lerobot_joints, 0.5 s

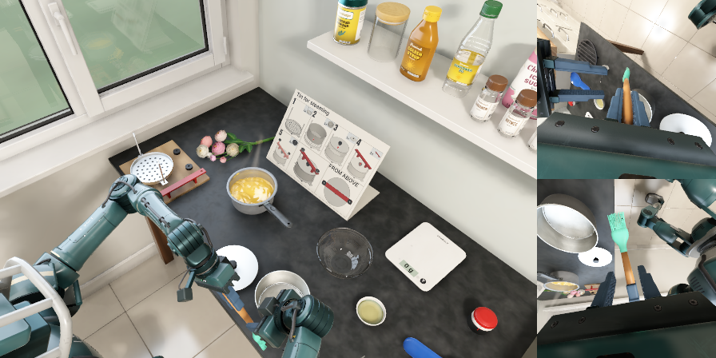R joints 118 25 -108 69 -30 87 102, 485 -54 238, -29 50 -81, -87 -50 1, 39. L joints 101 32 -73 106 96 -76 107, 453 1 238, 28 -49 -83, -41 72 -56, 13. Torso joints 255. Base. Camera 345 -363 1091, 31 59 -75, 89 -46 1
{"right_j1.pos": 117.8, "right_j2.pos": 24.6, "right_j3.pos": -108.3, "right_j4.pos": 68.8, "right_j5.pos": -29.7, "right_j6.pos": 87.0, "right_j7.pos": 101.7, "right_grip.pos": 36, "left_j1.pos": 101.0, "left_j2.pos": 31.6, "left_j3.pos": -73.2, "left_j4.pos": 105.6, "left_j5.pos": 95.9, "left_j6.pos": -76.0, "left_j7.pos": 107.2, "left_grip.pos": 12, "t1.pos": 255.2, "forward.pos": 0.0, "left.pos": 0.0, "turn_left.pos": 0.0}

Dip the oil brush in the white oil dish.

{"right_j1.pos": 117.9, "right_j2.pos": 24.5, "right_j3.pos": -108.2, "right_j4.pos": 68.3, "right_j5.pos": -29.7, "right_j6.pos": 87.5, "right_j7.pos": 101.6, "right_grip.pos": 36, "left_j1.pos": 100.9, "left_j2.pos": 30.2, "left_j3.pos": -73.5, "left_j4.pos": 103.6, "left_j5.pos": 95.6, "left_j6.pos": -75.9, "left_j7.pos": 106.5, "left_grip.pos": 0, "t1.pos": 255.2, "forward.pos": 0.0, "left.pos": 0.0, "turn_left.pos": 0.0}
